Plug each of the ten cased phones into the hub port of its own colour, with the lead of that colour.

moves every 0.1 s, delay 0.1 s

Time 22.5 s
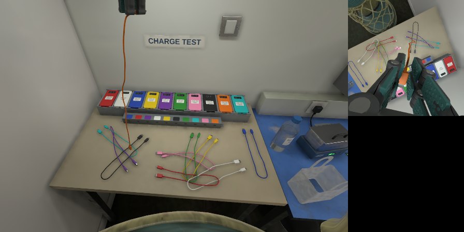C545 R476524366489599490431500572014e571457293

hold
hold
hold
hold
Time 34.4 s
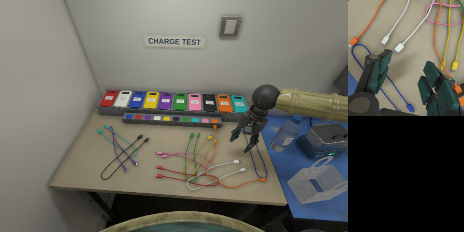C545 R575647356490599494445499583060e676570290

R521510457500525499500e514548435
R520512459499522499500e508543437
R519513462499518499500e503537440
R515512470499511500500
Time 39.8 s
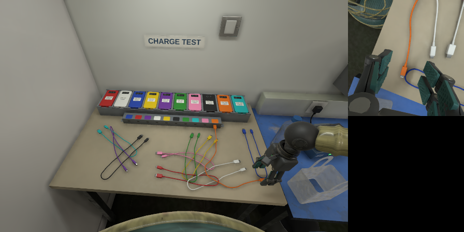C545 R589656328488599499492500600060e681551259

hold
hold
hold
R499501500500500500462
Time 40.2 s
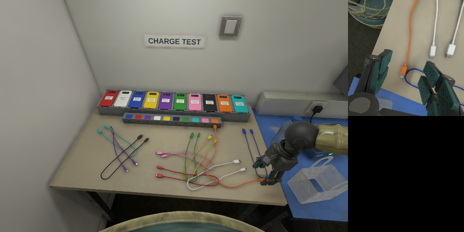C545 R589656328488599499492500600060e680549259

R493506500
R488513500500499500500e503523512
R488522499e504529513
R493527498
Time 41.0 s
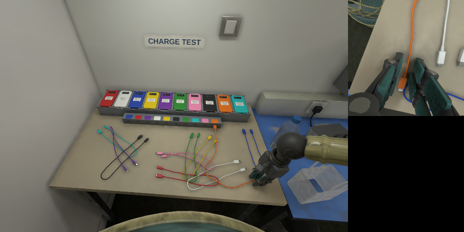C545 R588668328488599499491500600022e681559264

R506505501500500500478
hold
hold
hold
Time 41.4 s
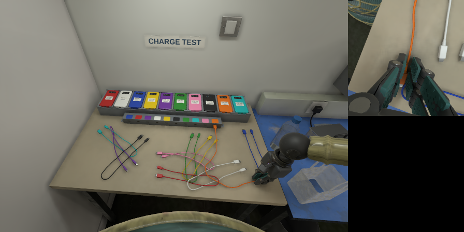C545 R590668329488599500491499600011e681557263

hold
hold
R500494501
R499483505498500500500
R497468511499494500500
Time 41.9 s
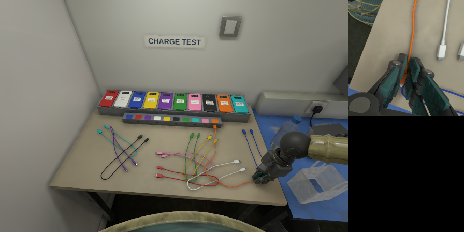C545 R590666329488599499491500600011e681557262

R495457517500487500500e500498498
R491459527500481500500e501513511
R487468539500476500500e501536528
R485483547500472500500e497554544
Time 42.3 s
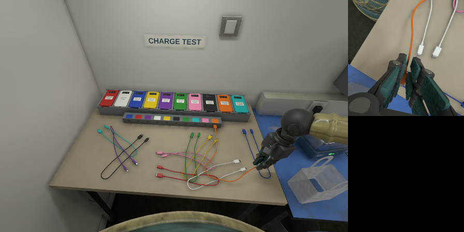C545 R587648341489599496465500594011e682563267

R484494550500470500500e492563551
R483499551500469500500e485564554
R482500551501468499500e479563554
R482501553501468499500e474556554
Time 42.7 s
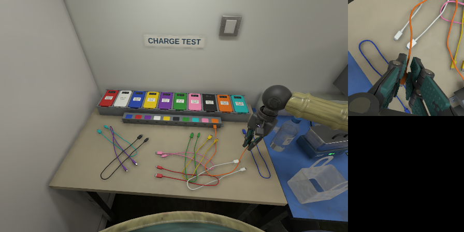C545 R581646360491599491431500572011e678583283

R482501554501468499500e469551553
R482500554501469500500e467541550
R482501553501471500500e465533548
R484504551502475499500e469516543
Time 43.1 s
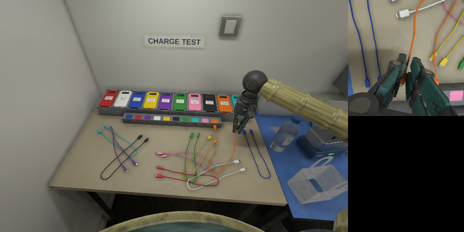C545 R574647386496599488404499529011e662608311

R487508548502480499500e475498538
R492510538502487500500e484488527
R496512526501494500500e491489516
R499509516501498500500e496492508
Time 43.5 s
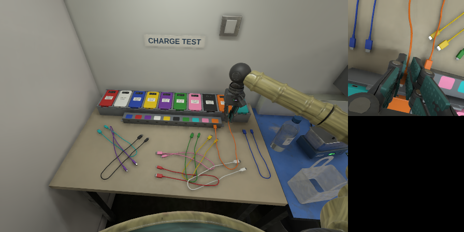C545 R570651402499599488400500508011e654606324

R500504509e499493504
R500500504e500494502
hold
hold
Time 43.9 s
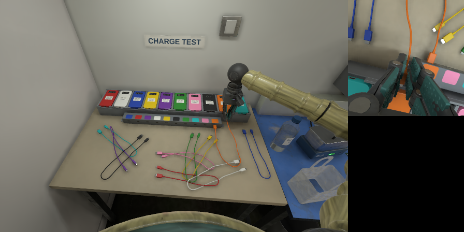C545 R570652405499599489400500508011e653604325

R500500500
hold
R501499501
R503499501
R503499502
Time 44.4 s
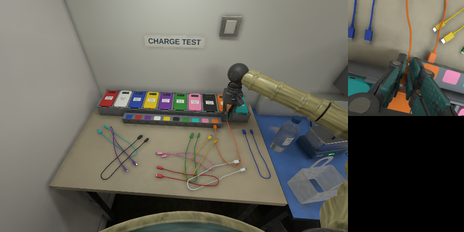C545 R571652405499599489400500508011e653603325

R501499502
R500499502
R499499502
R499499503
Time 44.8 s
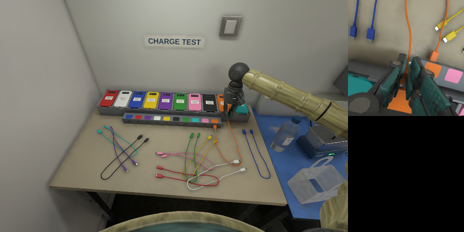C545 R571652406499599489400500508011e653603325

R500500505
R500500505
R500500505
hold
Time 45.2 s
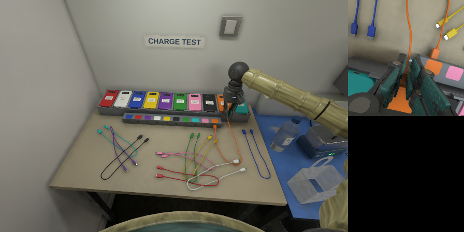C545 R572652408499599489400500508011e652603326

hold
hold
R500500503
R500500505
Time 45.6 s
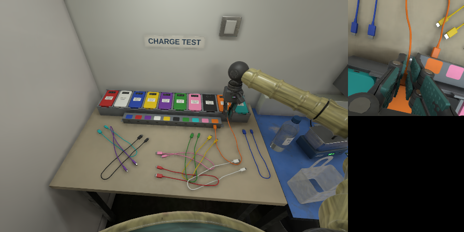C545 R572652409499599488400500508011e652603327

R500500506
hold
R501500504
R501500502502500500515
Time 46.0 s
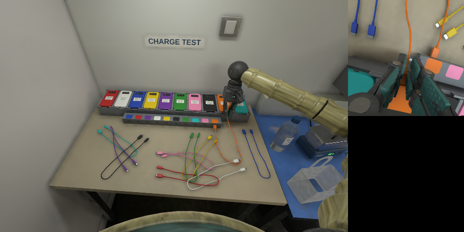C545 R572652409499599487400500507011e652603327

R501500501
hold
hold
hold
hold
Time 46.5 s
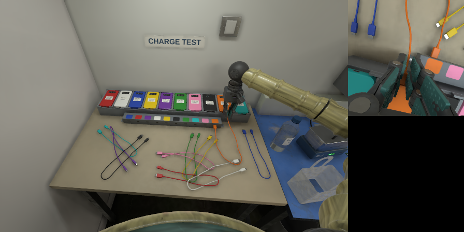C545 R572652409499599488400499507011e652603327

hold
hold
hold
hold
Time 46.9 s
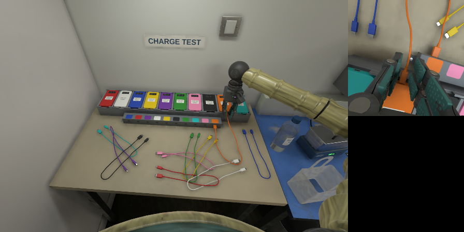C545 R572652409499599489400499507024e652603326

hold
Re501490502
Re503481502
Re503478502
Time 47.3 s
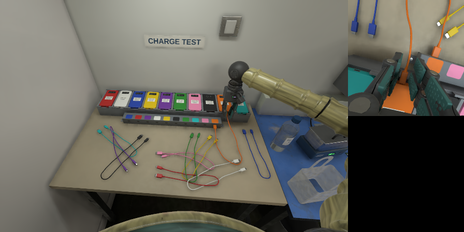C545 R572652409499599489400499507024e653599327

R500499500e502477503
Re502480502
Re501482502
Re501479502
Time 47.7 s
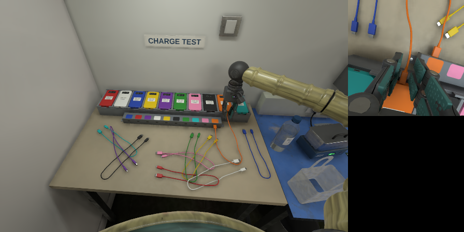C545 R572652409499599489400499507024e654592328

Re500478503
R500498500e499481503
Re500483501
R500498500501501499500e500481501
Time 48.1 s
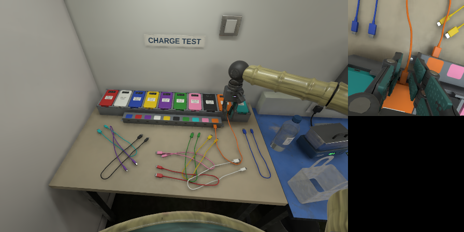C545 R572652409499599489400499507024e654583328

Re499480503
R500499500
hold
hold
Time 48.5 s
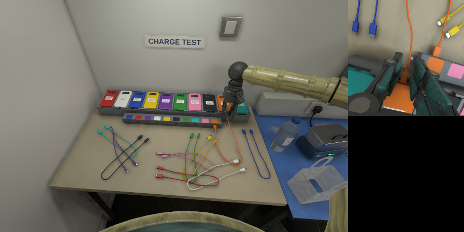C545 R572652409499599489400500508024e653577329

hold
R500499500
hold
R501499500
hold
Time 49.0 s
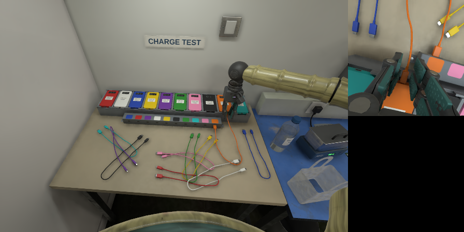C545 R572652409499599489400500508024e653577329

hold
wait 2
R501499500
hold
hold
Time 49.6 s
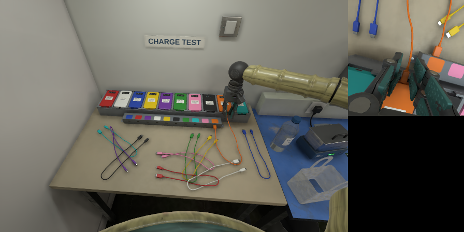C545 R572652409499599489400500508024e654577329

hold
R500498500
hold
hold
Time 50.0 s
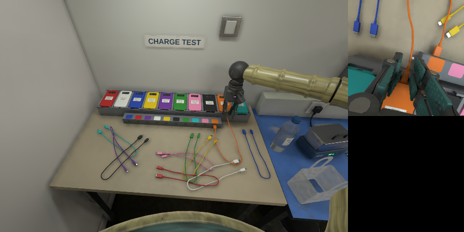C545 R572652409499599489400500508024e654577329

R501499499
Re492451505
Re476403513
Re454371518
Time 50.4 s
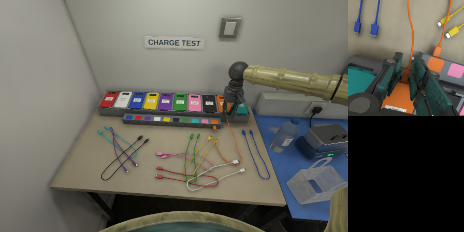C545 R571654409499599489400499507024e651568331

Re425344521
R510492502e390318525
Re379328521
R518490505e386354514
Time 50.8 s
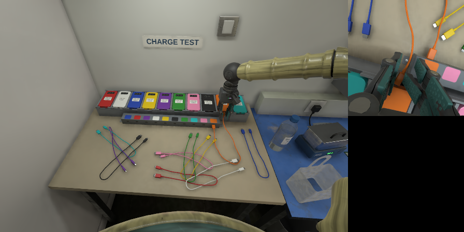C545 R562655407498599486400498504027e630537339

R519485508e402388506
Re425425501
R512486508e453459499
R504491504502500498500e480485500
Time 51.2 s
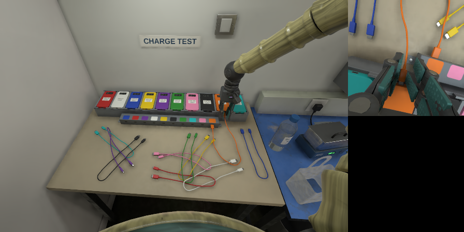C545 R566652408499599489400500508024e597504340

R505501499
hold
R513509502
hold
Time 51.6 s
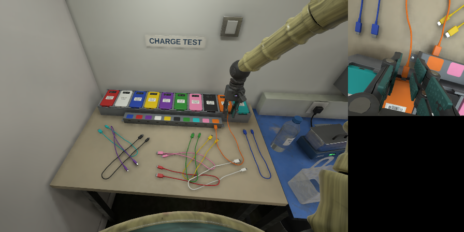C545 R572651409499599489400500508025e600503342

R495500499
hold
R492500499
hold
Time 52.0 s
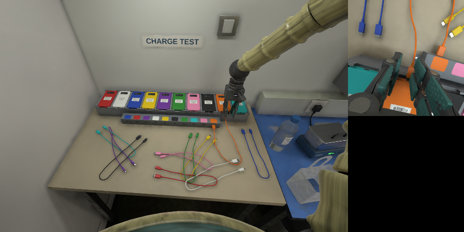C545 R571651409499599489400500508026e599503342

R501501500
R506499500
R503490500
R492479497
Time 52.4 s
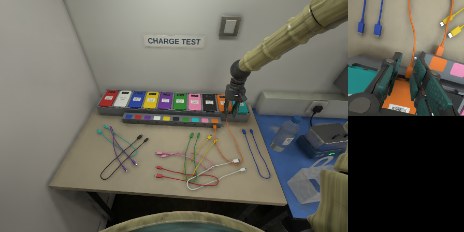C545 R572650409499599489400499508026e601502340

R479472491500501500500
R467476485500503500534
R459489481500505500500e476484497
R456502479499507500500e470488503
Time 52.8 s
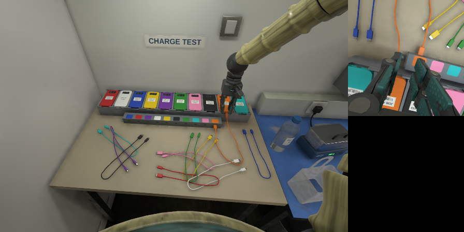C545 R563641405499599490401500511032e599496338

R452505478499510500500e466490504
R450506477500511500500e463491504
R451509476500511500500e462494506
R455514478499510501500
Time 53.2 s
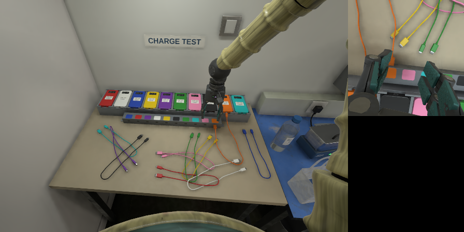C545 R542643395498599489403500526060e583491339

R461523481499508501500
R468526485500507501500
R476521489
R485513493500502500500
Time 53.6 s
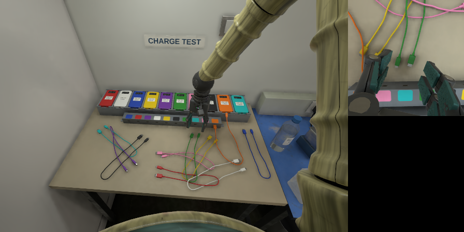C545 R526653387496599489407500537060e567492343

R494506497
hold
hold
hold
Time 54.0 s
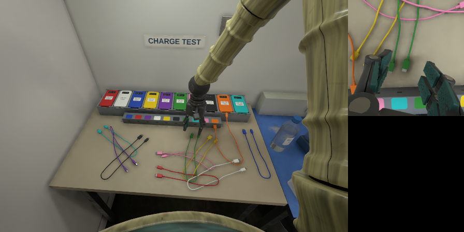C545 R524655386496599489408500538060e562494345

R499506498500499500465
R497513496
R496519495500499500500
R496521495500498500500
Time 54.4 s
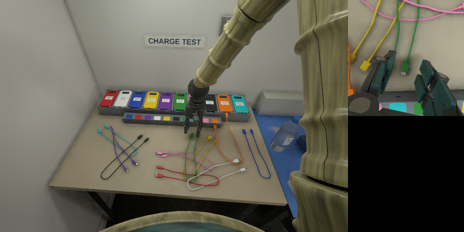C545 R523660385496599489407500537024e559496348

R498521496
R499517499
R500513499
R499508499
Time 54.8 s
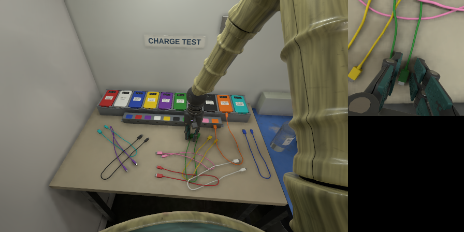C545 R522668384496599488407500536025e557501351

R499504499
hold
hold
R500501500500500500475
hold
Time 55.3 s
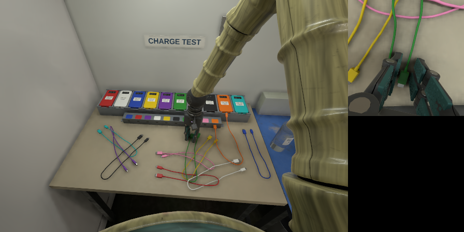C545 R522669384496599489407500536025e556502352

hold
hold
hold
hold
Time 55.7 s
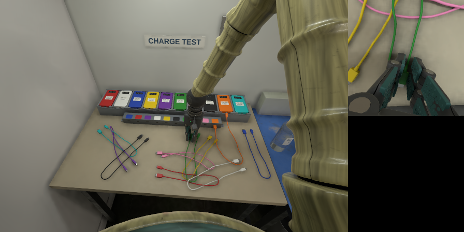C545 R522669384496599489407500536014e556502352

R500491499e509494496
R500480499e512488491
R500466500e512478483
R500456500e513471476
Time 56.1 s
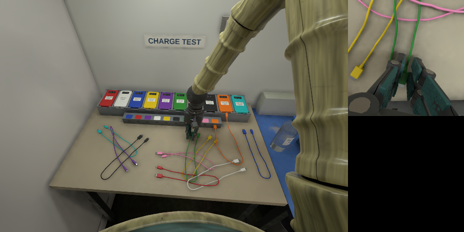C545 R522663383496599489407500536014e558500350

R499449498
R499447496499500500500
R498447495
R498447495
